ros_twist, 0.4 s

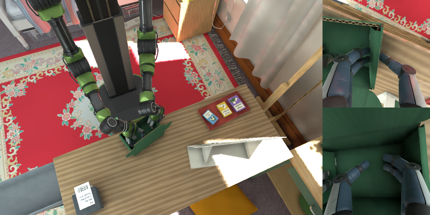R 616 -56 887, 44 22 -87, 26 -96 -11, 30, tips 0 -25 146, 12 23 147, -12 23 145. L 557 76 895, 12 -11 -99, -25 96 -14, 15, tips 0 13 143, 12 -19 146, -12 -19 147. Base. Camera 1025 -110 2198, -38 18 -91, 40 92 1

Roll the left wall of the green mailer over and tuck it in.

right_twist: {linear: {x: 0.000, y: 0.000, z: 0.000}, angular: {x: 0.00, y: 0.00, z: 0.00}}
right_gripper: {position: 0.034}
right_thumb: {thumb_x: 0.000, thumb_y: 0.000, thumb_z: 0.000}
right_index: {index_x: 0.000, index_y: 0.000, index_z: 0.000}
right_middle: {middle_x: 0.000, middle_y: -0.001, middle_z: 0.003}
left_twist: {linear: {x: -0.003, y: 0.002, z: 0.012}, angular: {x: -0.20, y: -0.05, z: 0.00}}
left_gripper: {position: 0.001}
left_thumb: {thumb_x: 0.000, thumb_y: -0.005, thumb_z: -0.003}
left_index: {index_x: 0.000, index_y: 0.004, index_z: -0.003}
left_middle: {middle_x: 0.000, middle_y: 0.006, middle_z: -0.003}
cmd_vel: {linear: {x: 0.000, y: 0.000}, angular: {z: 0.000}}
